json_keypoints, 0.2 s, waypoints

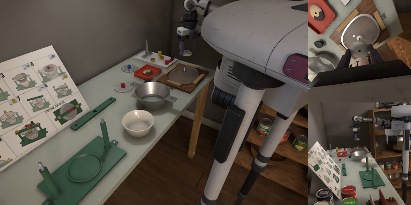R 639 -154 957, 0 0 -100, -7 -100 0, 53. Base. Camera -64 517 1360, 66 -44 -61, -56 -83 1
{"arm": {"points": [638.8, -154.2, 1076.9, 641.6, -118.1, 956.9, 636.7, -190.8, 957.0]}, "base": [0.0, 0.0, 0.000]}

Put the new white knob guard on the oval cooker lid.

{"arm": {"points": [639.7, -153.7, 1060.4, 642.1, -123.1, 940.4, 638.0, -184.8, 940.5]}, "base": [0.0, -0.1, 0.000]}
